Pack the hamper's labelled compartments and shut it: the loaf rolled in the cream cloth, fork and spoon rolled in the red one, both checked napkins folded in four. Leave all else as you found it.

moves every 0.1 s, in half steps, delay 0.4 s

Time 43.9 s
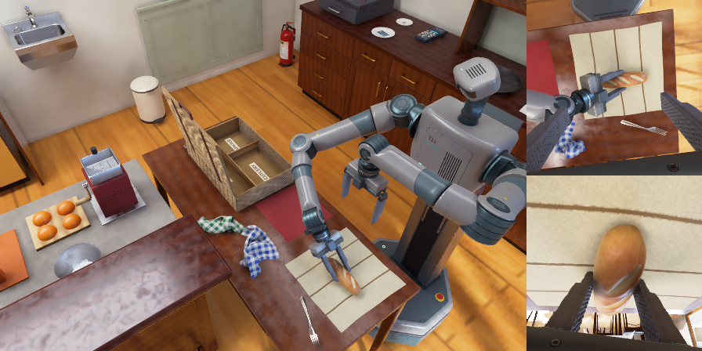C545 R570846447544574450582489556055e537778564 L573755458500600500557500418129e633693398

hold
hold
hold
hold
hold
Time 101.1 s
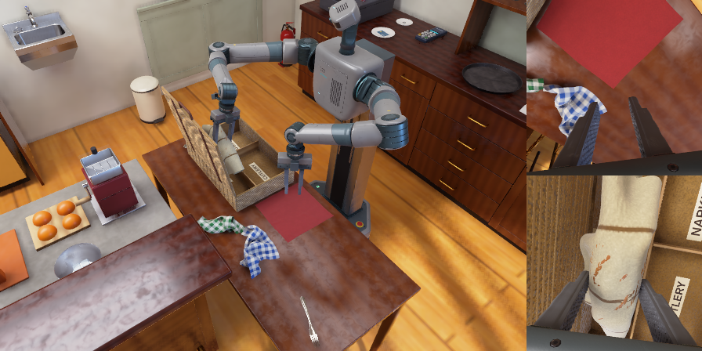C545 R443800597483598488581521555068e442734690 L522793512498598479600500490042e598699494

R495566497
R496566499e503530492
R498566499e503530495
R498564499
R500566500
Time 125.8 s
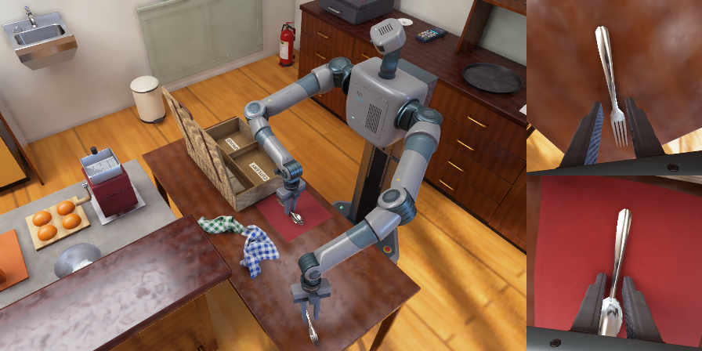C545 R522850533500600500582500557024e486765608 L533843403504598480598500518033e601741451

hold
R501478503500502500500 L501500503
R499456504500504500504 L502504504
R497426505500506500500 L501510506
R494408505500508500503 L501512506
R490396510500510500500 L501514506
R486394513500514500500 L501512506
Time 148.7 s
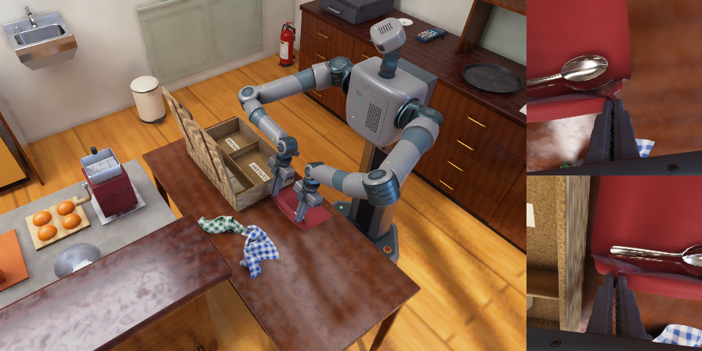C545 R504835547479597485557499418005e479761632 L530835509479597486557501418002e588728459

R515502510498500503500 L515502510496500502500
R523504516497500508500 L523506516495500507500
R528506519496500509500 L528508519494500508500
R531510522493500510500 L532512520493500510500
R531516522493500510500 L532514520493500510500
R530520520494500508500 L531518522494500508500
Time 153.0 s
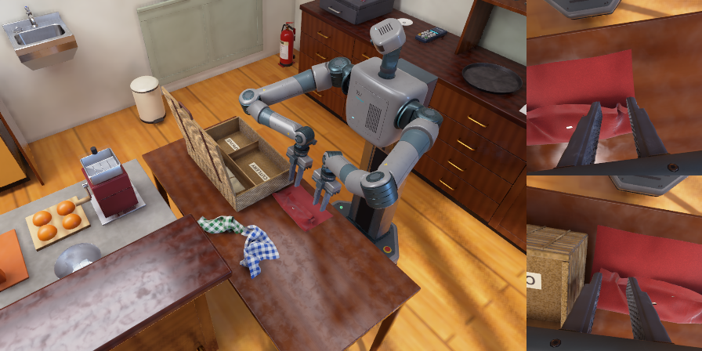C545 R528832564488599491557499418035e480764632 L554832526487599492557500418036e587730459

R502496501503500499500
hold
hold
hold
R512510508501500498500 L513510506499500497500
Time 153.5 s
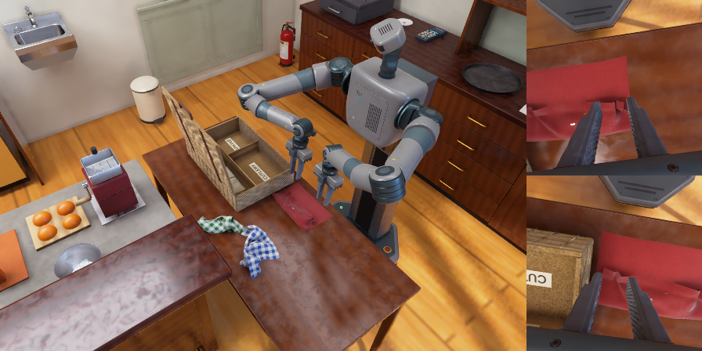C545 R529824566493600494557499418035e479759633 L557824526493600495557500418036e591723457

R522522518502500497500 L524522514501500496500e489518505
R533542526505500493500 L536542522505500493500e489536505
R540554530506500492500 L541554526506500492500e489550505
R540566527507500490500e511546512 L541568526507500490500e492560502
R535572524506500492500e509530508 L536574522506500492500e492566502
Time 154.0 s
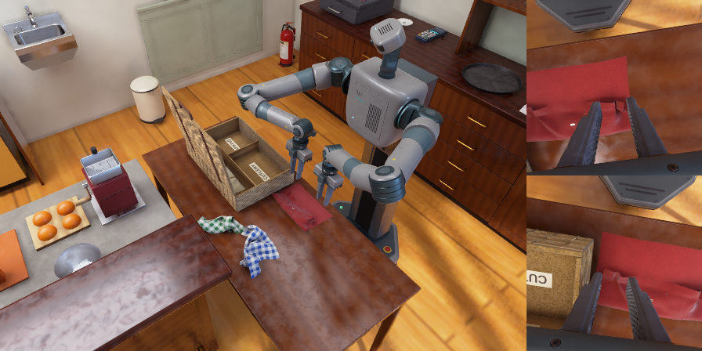C545 R530824566493600495557500418035e479759632 L557824526493600495557500418036e591723457

R525578517e516548516 L527578517e495568504
R518580512 L519580511e495568504
R512568508 L513568506
R507550505 L505550503
R503528502 L502528501
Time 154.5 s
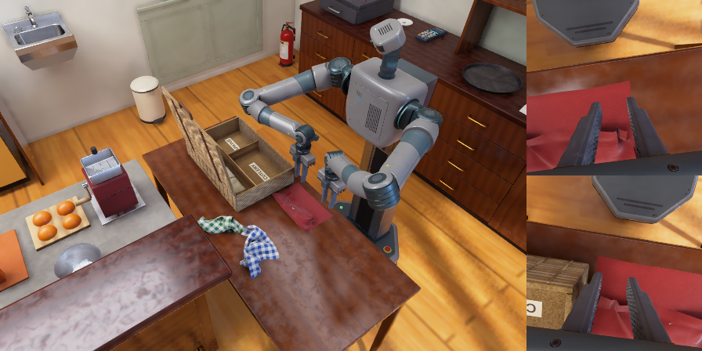C545 R537836571499600499557500418035e481767634 L564836531499600499557500418036e588733458

hold
hold
hold
hold
R502500501 L502500501
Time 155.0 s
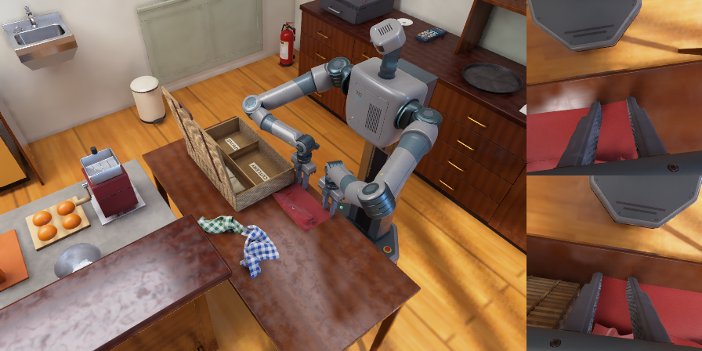C545 R539849573500600500557500418035e484776636 L566849532500600500557500418036e587744459

R503502499 L502502501
R503504499 L502504501
R502506501 L503504499
R502506501 L503504499
R502506501 L502504501
L502506501
R502504501501500498495 L502506501500500500495
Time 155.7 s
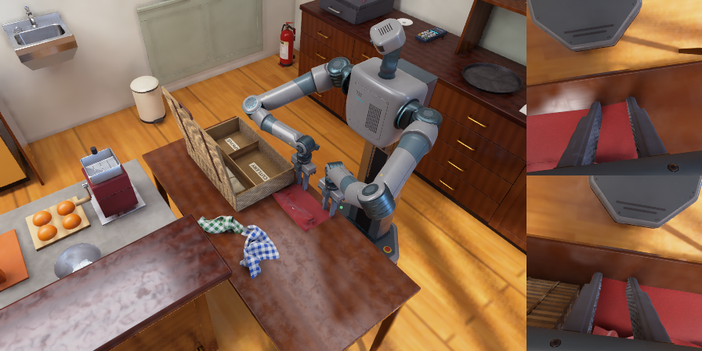C545 R539850573500600500557500418035e484777636 L567850532500600500557500418036e587745459

L502504501
R503504499500500500494 L501504503501500498493
R503504499500500500500 L501504503500500500493
R503504499500500500494 L501504503500500500493
R504502498 L501502503500500500494
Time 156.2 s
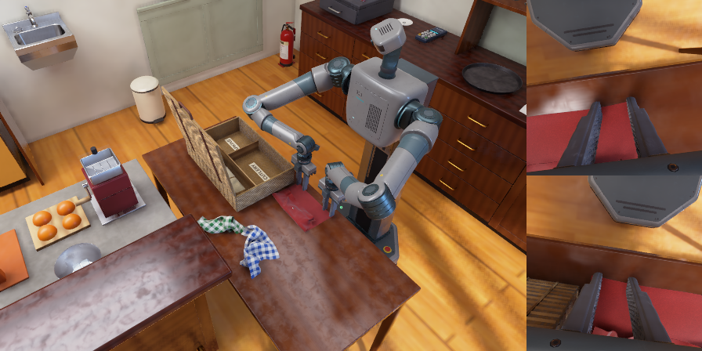C545 R539851572500600500557500418030e484777636 L567851532500600500557500418035e587746459

R504502498500500500494 L501502503500500500493
R504504498 L499504504
R504504498500500500496 L499504504500500500495
hold
R504502498500500500497 L501502503500500500497
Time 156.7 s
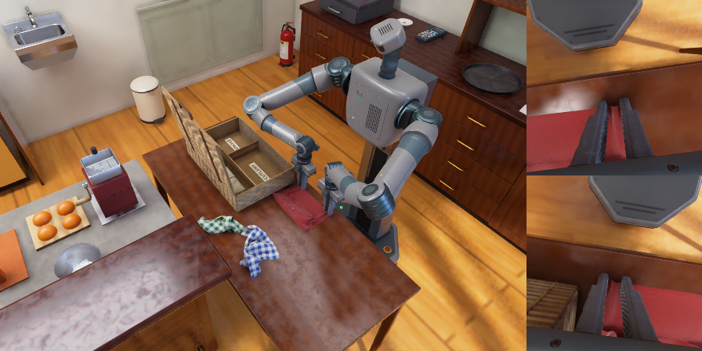C545 R539851572500600500557500418018e484777636 L566851532500600500556500417019e587746460

L499502504
R504504498500500500497
L501504503
L501504503500500500497
hold
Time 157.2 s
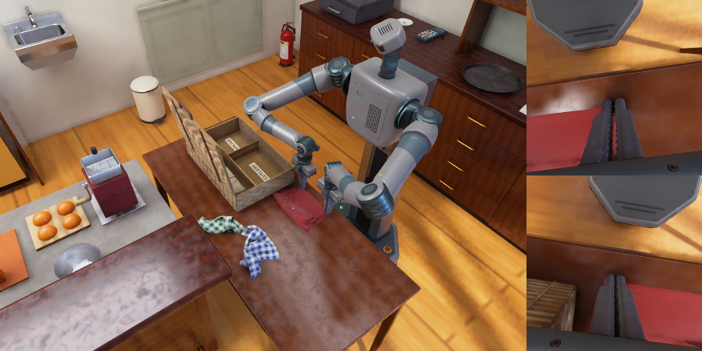C545 R539851572500600500557500418002e484777635 L566851533500600500556500417006e586746460

hold
R504494498 L501494503
R502482497 L499482502
R499466494 L496466499
R497454493 L495454497
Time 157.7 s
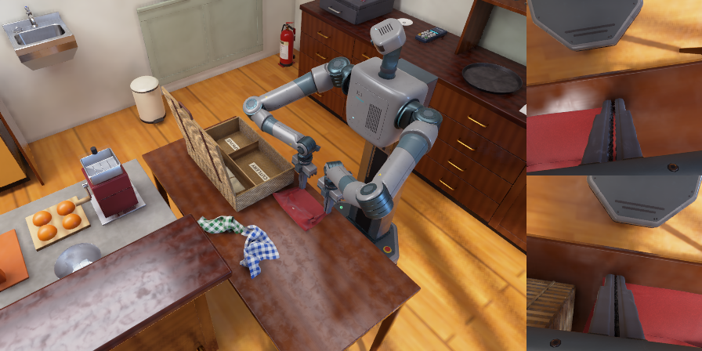C545 R540851571500600500557500418002e484778635 L566851533500600499556500417005e586746461

R493448493501500498500 L492448494501500498500
R490448490502500497500 L488448492503500495500
R484452489505500493500 L484450489505500493500
R479454485505500493500 L479454485505500493500e510450492
R474458482506500492500 L475458483505500493500
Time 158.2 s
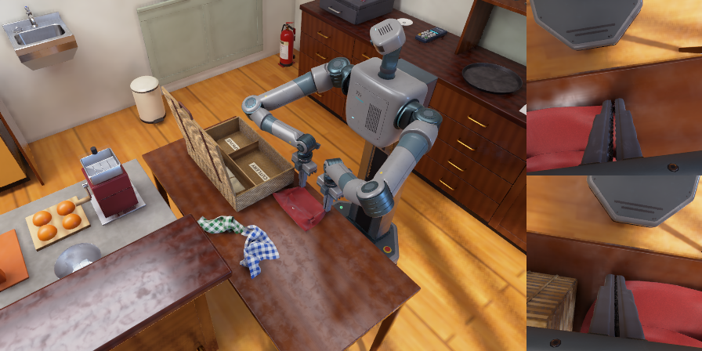C545 R539845570500600500557500418002e483775634 L565845533500600500556500417005e586743460

R472462478506500492500 L472462481505498493500
R469468478506500492500 L469468478506498492500
R465472476506500492500 L465472476506500492500
R464476475506500492500 L462476474507500490500
R462482474506500492500 L462480474507500490500
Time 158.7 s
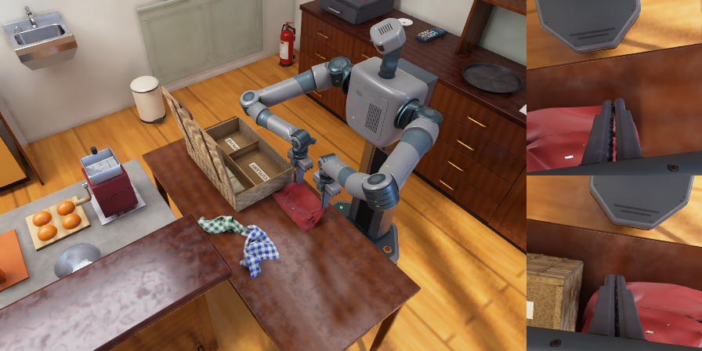C545 R535835567505600503557499418002e481768633 L560835530504600503556500417005e588732458

R463484472506500492500 L462484474506500492500
R462486471506500492500 L462486474506500492500
R460488473506500492500 L460490473506500492500
R460492473506500492500 L460492473506500492500
R460498473506500492500 L460498473506500492500e487512508
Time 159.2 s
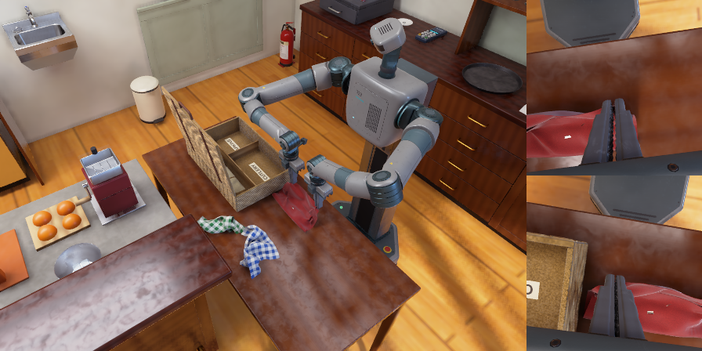C545 R527830562512599507557499418002e480763632 L552830524512599508557500418005e590728457

R460506473506500492500 L460506473506500492500e487512508
R462514474506500492500e505500472 L462512474506500492500
R464520475506500492500 L464520475506500492500
R465524476506500492500 L467524474506500492500
R469528478506500492500 L470528477506500492500
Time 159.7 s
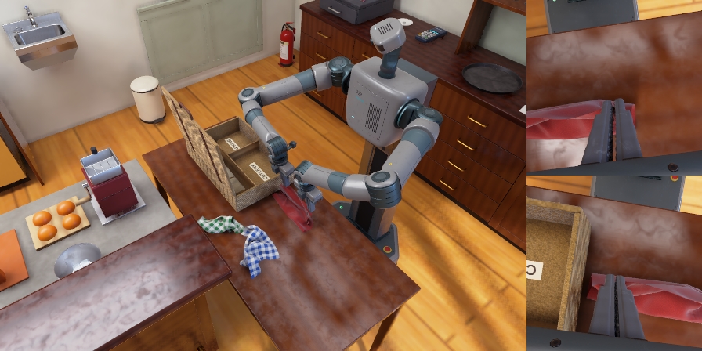C545 R518829556518598512557499418002e480761629 L544829518518598512557500418005e589729458

R473532479505500493500 L470532480505500493500
R474536482505500496500 L474536482503500495500
R477542484504500498500 L477542484502500497500
R480542486502500497500 L480542486502500497500
R487538491 L487538491
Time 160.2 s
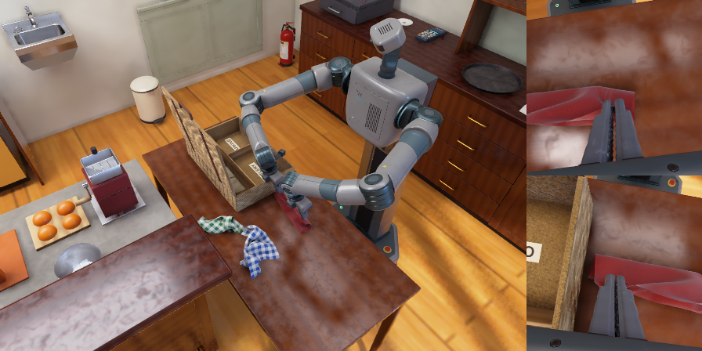C545 R510834550525595517557499418002e481762623 L536834513525595517557500418005e586734460

R492528494501500498500 L492528494
R497516498 L497516498500500500500
hold
hold
hold
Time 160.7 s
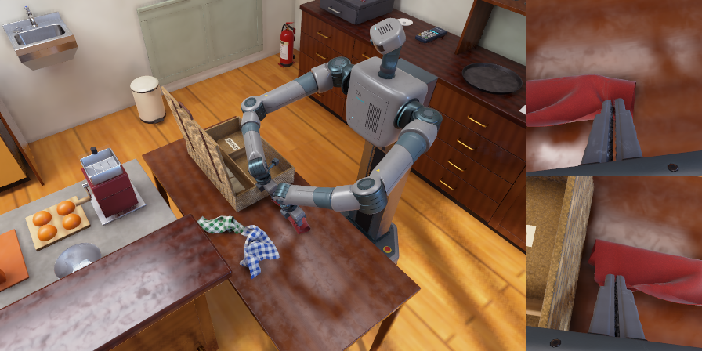C545 R506843547528594519557500418002e483766619 L531843510528594519557500418005e582742463

R495506497 L495506497
R491512492 L489512495
R489518488 L486518493
R489518488500500500514 L487518494500500500511
L492512497
hold
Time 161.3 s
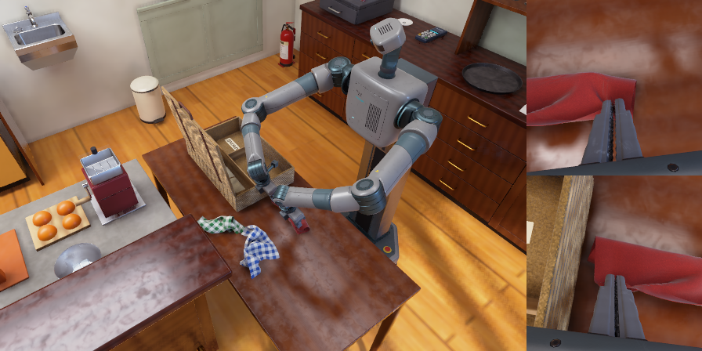C545 R505844546528594519557500418002e484767617 L530844509528594519557500418005e581744464

R502500501
hold
hold
hold
R489498495499500502500 L492500494499500502500
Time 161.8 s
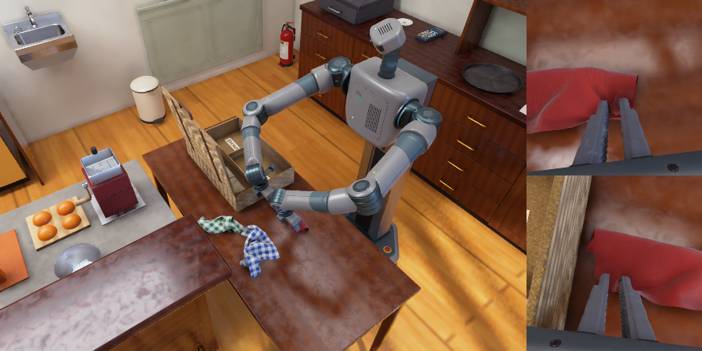C545 R503848544529594520557500418016e485769615 L528848508528594519556500417016e580747466

R477496487497500505509 L480498486498500503509
R468486480493500510500 L469486478493500510500
R464472478490500515515 L467472474490500515506
R471452482488500518500e486464510 L474452477488500518500
R484438489489502516510e484458513 L485438483489500516500e513444485
R496432495491502513500e485458511 L497432486491500513500
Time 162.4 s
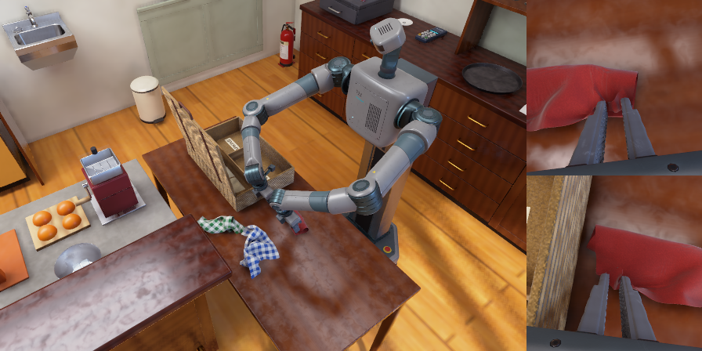C545 R501848543528594519557500418017e485769614 L526848507528594519557500417025e579747466

R507430497494500508509 L507430486492500512505
R514432500497500505500 L515432486494500508500
R523432501497500505508 L521432483494500508500
R529436503 L529436483495500507500
R537438503498500503508 L536438483495500507504
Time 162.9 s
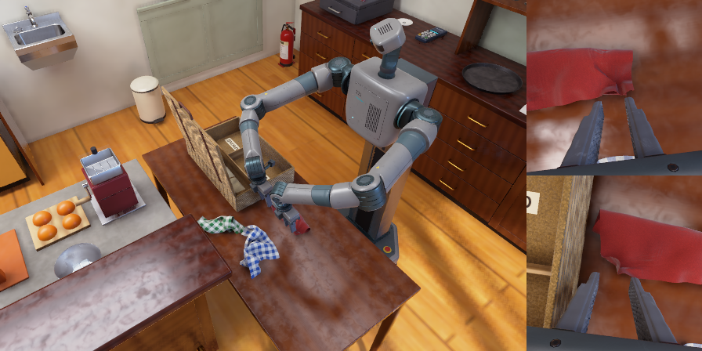C545 R496838540517598512556500417042e483762617 L521838503517598512556500417031e581737464

R544444506498500503500 L541442482495500507500
R546448507498500503503 L545448485495500507500
R540456508 L540458488
R532468507499500502500 L533468491498500503500
R521482505
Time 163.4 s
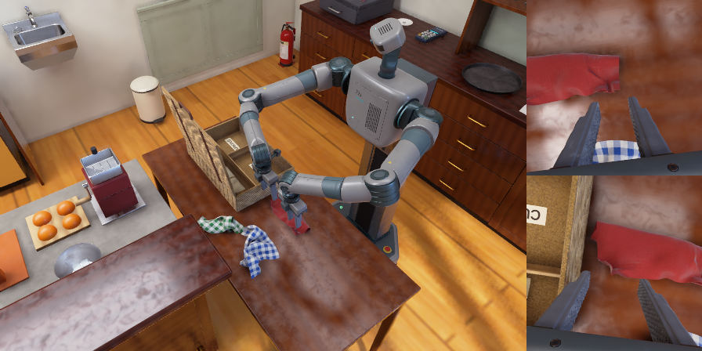C545 R500825540513599509556500417067e481755618 L525825499511599507556500417040e589727458

hold
hold
hold
R506498499500492500503 L505496493e499494502
R509500497499482502507 L506494485499500502500e507494497
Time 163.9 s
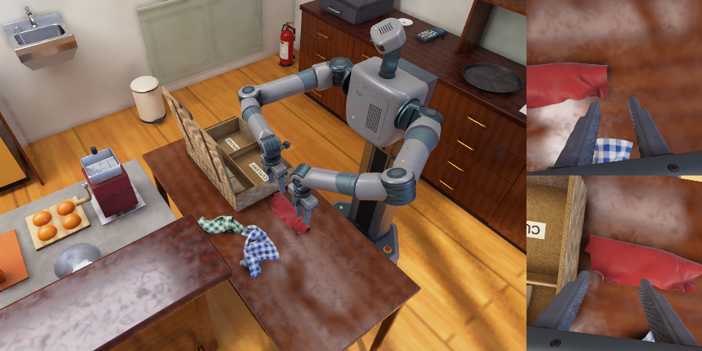C545 R508816541511599508556500417070e480751618 L533816496507600505557500418040e598721453

R516502491497472501500 L507492473
R518506488496464502504 L508492467498500503500
R519508486496460502500 L509490462498500503500
R521508488496456502505e507498476 L509490462497500505500
R520508489496456502500e506496477 L508490464
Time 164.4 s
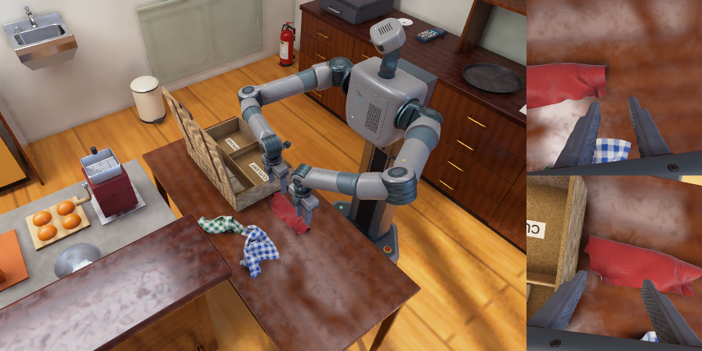C545 R509816541511599508560500420077e480751617 L533816495507600505557500418040e599719453

R520510489496456502504 L507490466498500503500
R518512488496458502500 L505488465496500502500
R517512490496458502504 L503488468495500504500
R516514491496458502500 L502488470
R516514491496456502505 L502490472498500503500
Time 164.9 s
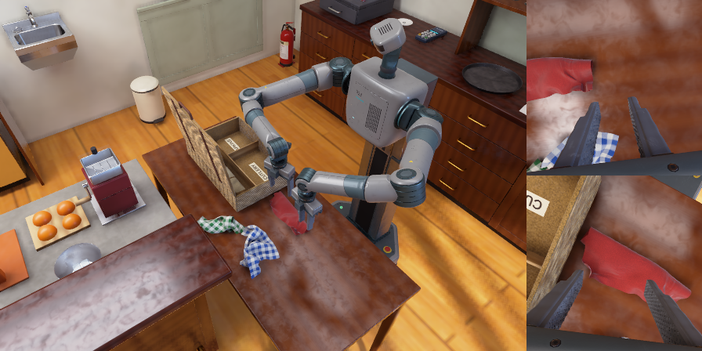C545 R512818538507599508580499441086e481751613 L535815487504600503556500417040e604719450

R516514491496456502500 L501490474498500503500
R515514493496456502500 L500488476498500503500
R513516495494458501500 L499488477498500503500
R513516495494458501500 L496488478498500503500
R513518495496458499500 L495488479498500503500
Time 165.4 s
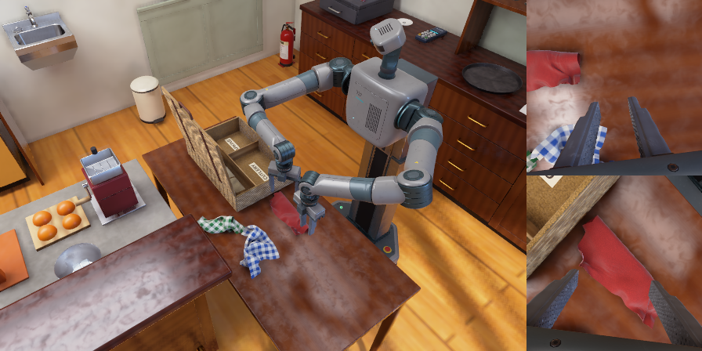C545 R516821535503600507595499469099e483752609 L535813480502600501557500418040e609718448

R513518495497456501500 L496488481498500503500
R515518496497456501500 L495488482498500503500
R515520496496458499497 L495488482498500503500e499492502
R514522497497458498500 L494486484498500503500
R510526500497458498500 L494486484498500503500
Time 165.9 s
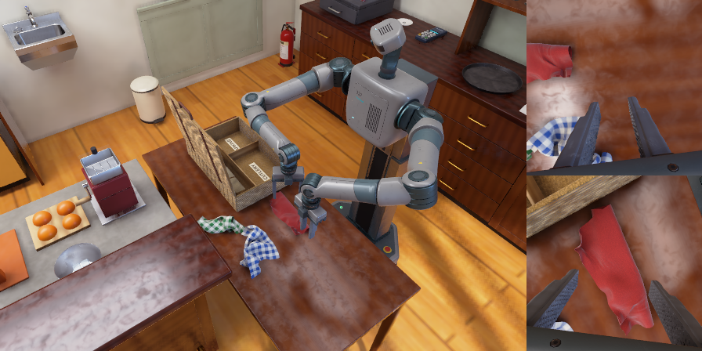C545 R519825533500600504600500501099e484754608 L534811474500600500556500417040e612718447

R510528500496456499500 L493486485496500502500
R508532498496458499500e503510499 L492488487496500502500
R506540499497462501500 L490486490498500503500
R504550501498470499497 L488484492497500505500
R502564501498482499500 L488482492497500505500
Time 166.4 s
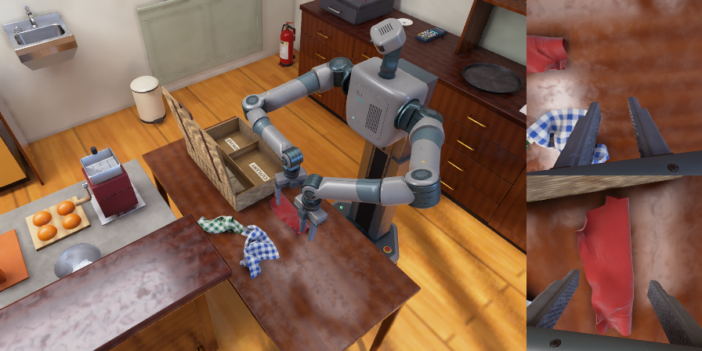C545 R521830532500600502595499533096e484756607 L533808470497600499556500417040e613716447

R501574503498492499497 L490482493497500505500
R499568504 L491486496
R501552503 L494488498498500503500
R501528503
L499494502
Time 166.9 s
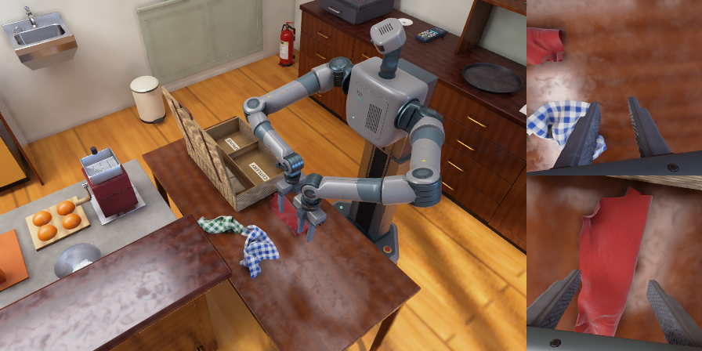C545 R522839531500600500583500556093e485760607 L531806467495600496556500417040e613715447

hold
hold
hold
hold
hold
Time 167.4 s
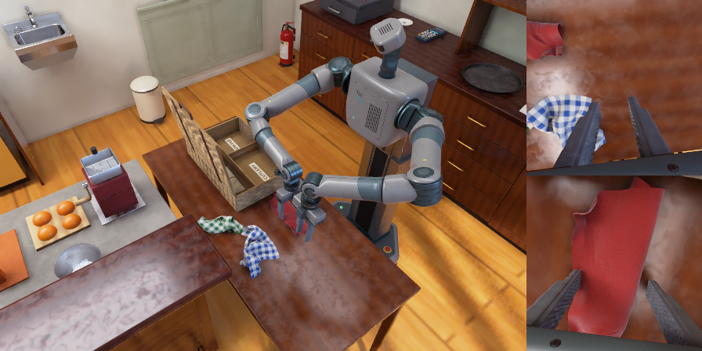C545 R522850531500600500583500556092e487766607 L529804466493600495556500417040e614714447

R499498502 L501498506
hold
hold
R501498503
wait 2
R502498504500500500497
hold
R504500505500500500497
R504500505
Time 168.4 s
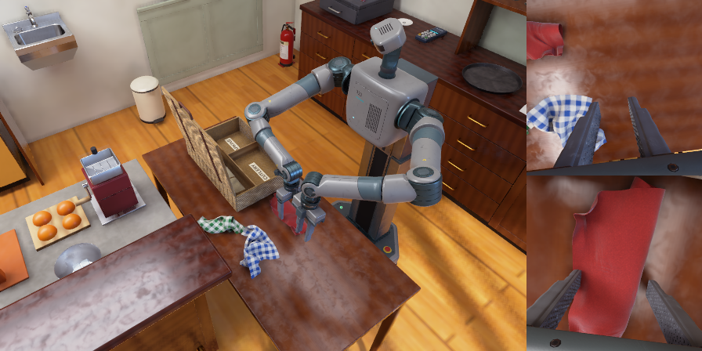C545 R522850531500600500583500556092e487766607 L529804466493600495556500417040e614714447

R504500505500500500497
R504498505
R502498504499500502497
hold
R501500503500500500497
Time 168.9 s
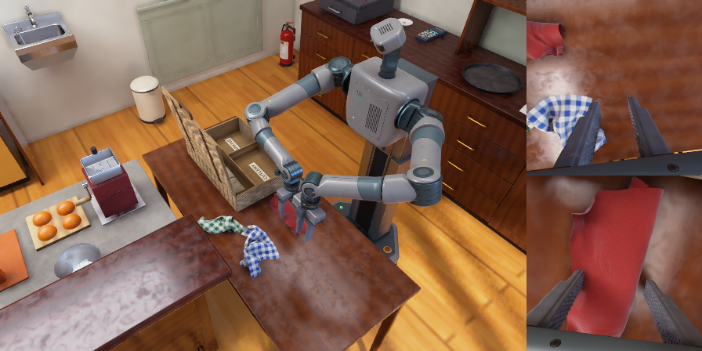C545 R523850532500600500583500556082e487766607 L529804466493600495556500417040e614714447

hold
R502498501500500500497
hold
R502498501500500500497
hold
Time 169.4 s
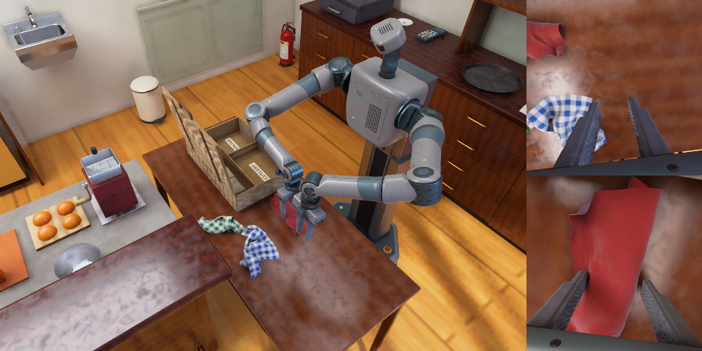C545 R523850532500600500583500556076e487766608 L529804466493600495556500417040e614714447

R501498503500500500497
hold
R501498503500500500497
hold
R501498503500500500497
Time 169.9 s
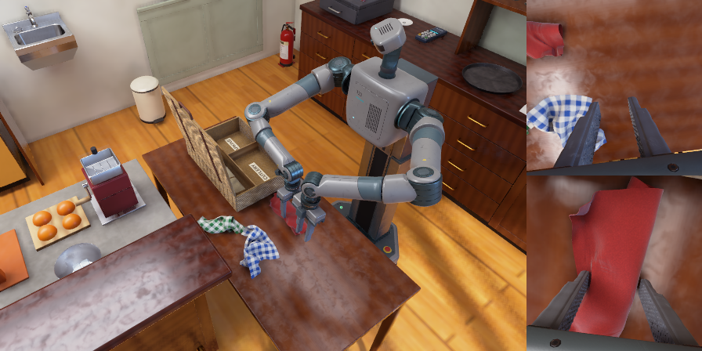C545 R523850532500600500583500556067e487767607 L529804466493600495556500417040e614714447

hold
R502498501498500499497
hold
R501498503500500500497
hold
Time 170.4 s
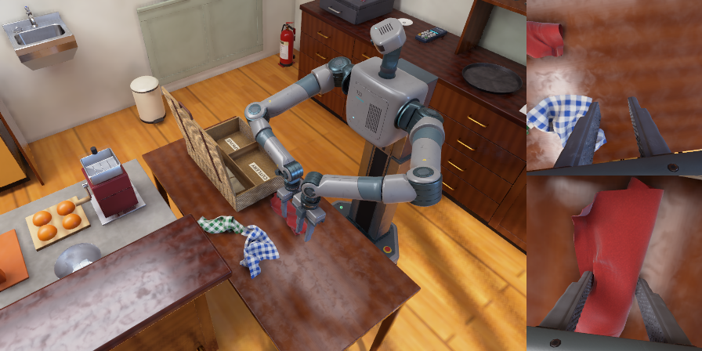C545 R523850532500600500583500556062e487766607 L529804466493600495556500417040e614714447

R501498503500500500497
hold
R501498503500500500497
hold
R502500504499500502497
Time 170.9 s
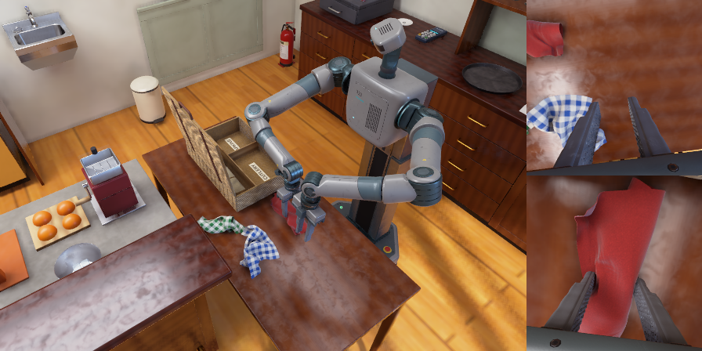C545 R523850532500600500583500556053e487767607 L529804466493600495556500417040e614714447

hold
R502498501500500500497
hold
R502498501500500500497
R501498503
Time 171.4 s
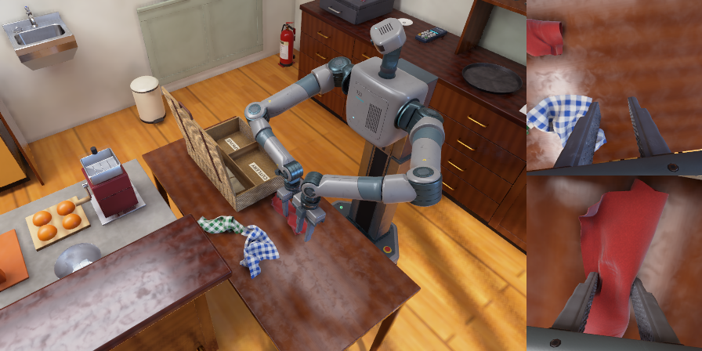C545 R523850532500600500583500556047e487767608 L529804466493600495556500417040e614714447

R501498503500500500497
R501498503
R501498503500500500497
hold
R501498503500500500497
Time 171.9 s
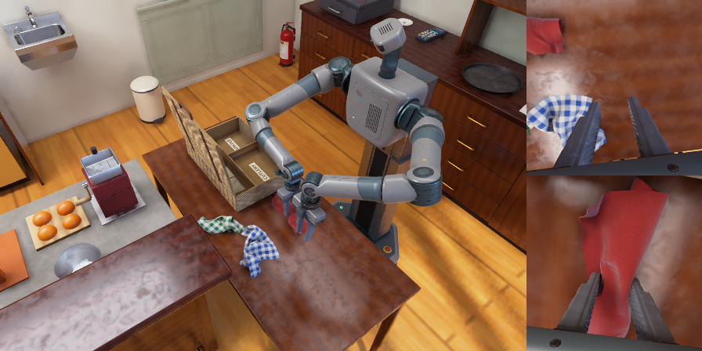C545 R523850532500600500583500556038e487767607 L529804466493600495556500417040e614714447

hold
R501498503500500500497
hold
R502500501500500500497
hold
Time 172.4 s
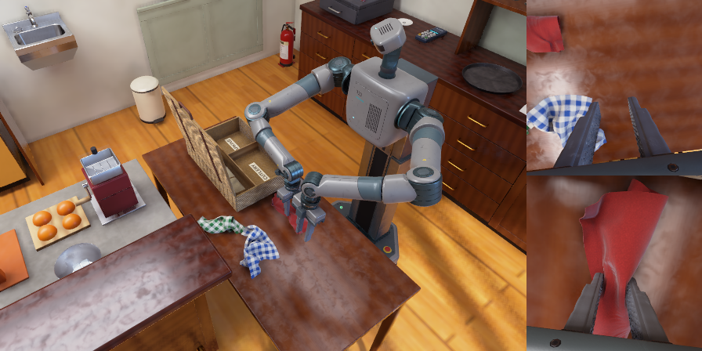C545 R523850532500600500583500556032e487767607 L529804466493600495556500417040e614714447

R502500501498500499497
R501498503
R501498503500500500497
hold
hold
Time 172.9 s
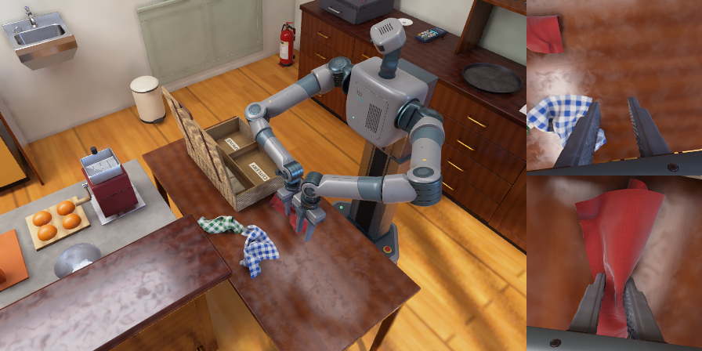C545 R523850532500600500583500556023e487767607 L529804466493600495556500417040e614714447

hold
hold
hold
hold
hold
hold
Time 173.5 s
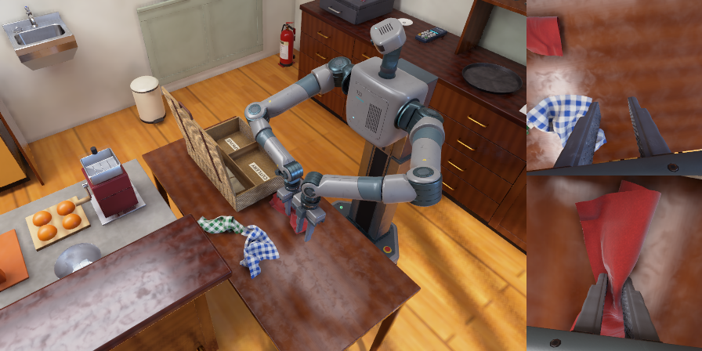C545 R523850532500600500583500556020e487767607 L529804466493600495556500417040e614714447

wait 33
R501498503499500502497
hold
R501498503500500500497
hold
R501498503500500500497
hold
R501500503500500500497
R501500503500500500497
